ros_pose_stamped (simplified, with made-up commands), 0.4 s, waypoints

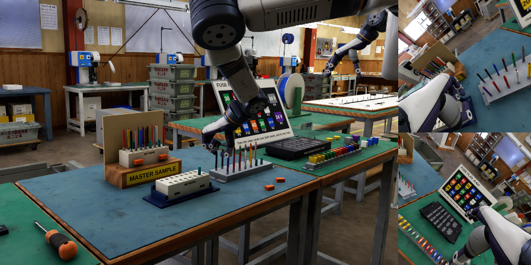R 356 -471 321, 0 0 -100, 100 0 0, 96, tips 15 -12 123, 21 106 124, 4 106 125, -13 107 122, -28 104 102. L 536 104 88, 7 -3 -100, -99 9 -7, 6, tips 17 -32 106, 18 -62 108, 6 -44 74, -10 -40 66, -21 -39 60. Base. Camera -24 963 372, 58 -79 -20, -80 -59 2
right_pose: {position: {x: 0.3564, y: -0.4713, z: 0.3215}, orientation: {x: 0.707, y: 0.707, z: -0.001, w: 0.000}}
right_gripper: {position: 0.0960}
right_thumb: {thumb_x: 0.0149, thumb_y: -0.0120, thumb_z: 0.1231}
right_index: {index_x: 0.0211, index_y: 0.1056, index_z: 0.1242}
right_middle: {middle_x: 0.0039, middle_y: 0.1063, middle_z: 0.1253}
right_ring: {ring_x: -0.0126, ring_y: 0.1067, ring_z: 0.1216}
right_little: {little_x: -0.0281, little_y: 0.1044, little_z: 0.1022}
left_pose: {position: {x: 0.5355, y: 0.1040, z: 0.0880}, orientation: {x: -0.675, y: 0.737, z: -0.035, w: 0.013}}
left_gripper: {position: 0.0060}
left_thumb: {thumb_x: 0.0172, thumb_y: -0.0318, thumb_z: 0.1060}
left_index: {index_x: 0.0178, index_y: -0.0622, index_z: 0.1082}
left_middle: {middle_x: 0.0064, middle_y: -0.0435, middle_z: 0.0741}
left_ring: {ring_x: -0.0097, ring_y: -0.0401, ring_z: 0.0660}
left_little: {little_x: -0.0211, little_y: -0.0388, little_z: 0.0600}
base: {forward: 0.0000, left: 0.0000, turn_left: 0.000}

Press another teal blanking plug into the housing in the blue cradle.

right_pose: {position: {x: 0.3561, y: -0.4712, z: 0.3216}, orientation: {x: 0.708, y: 0.707, z: 0.000, w: 0.000}}
left_pose: {position: {x: 0.5136, y: -0.0669, z: 0.0908}, orientation: {x: -0.565, y: 0.824, z: -0.034, w: 0.021}}
left_gripper: {position: 0.0061}
left_thumb: {thumb_x: 0.0172, thumb_y: -0.0318, thumb_z: 0.1069}
left_index: {index_x: 0.0178, index_y: -0.0616, index_z: 0.1081}
left_middle: {middle_x: 0.0063, middle_y: -0.0437, middle_z: 0.0745}
left_ring: {ring_x: -0.0098, ring_y: -0.0402, ring_z: 0.0657}
left_little: {little_x: -0.0209, little_y: -0.0387, little_z: 0.0599}
